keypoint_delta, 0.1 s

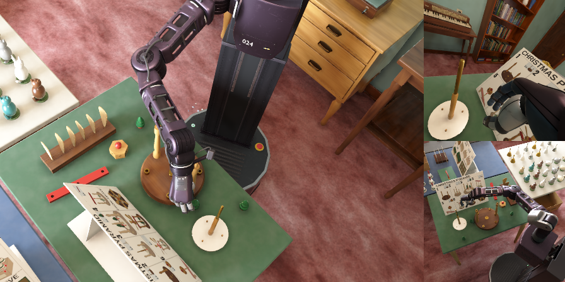R 89 1081 421, 25 97 -1, -12 2 -99, 17, tips 12 25 105, 20 54 106, 6 54 105, -8 34 55, -18 33 50. Base. Camera 1284, 12 86 50, 99 -14 0

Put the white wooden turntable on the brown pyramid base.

R515523494508499502501498487t500495500i500505500m500505500r500500499l500500500 B500500500
